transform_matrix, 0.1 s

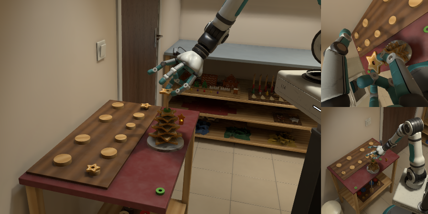R 495 -210 218, 63 16 -76, -74 42 -53, 76, tips 0 -93 146, 23 -9 150, -12 -17 93, -16 19 150, -86 -28 147. Base. Camera 684 790 566, -14 -91 -38, -99 14 4
matrix: -0.234 -0.738 0.633 0.495 -0.892 0.422 0.162 -0.210 -0.387 -0.527 -0.757 0.218; gripper: 0.076; thumb: 0.000 -0.093 0.146; index: 0.023 -0.009 0.150; middle: -0.012 -0.017 0.093; ring: -0.016 0.019 0.150; little: -0.086 -0.028 0.147
base: 0.000 0.000 0.000

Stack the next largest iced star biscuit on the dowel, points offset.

matrix: -0.234 -0.737 0.634 0.495 -0.892 0.422 0.161 -0.211 -0.386 -0.528 -0.757 0.211; gripper: 0.061; index: 0.013 -0.003 0.145; ring: -0.007 0.010 0.145; little: -0.085 -0.028 0.147
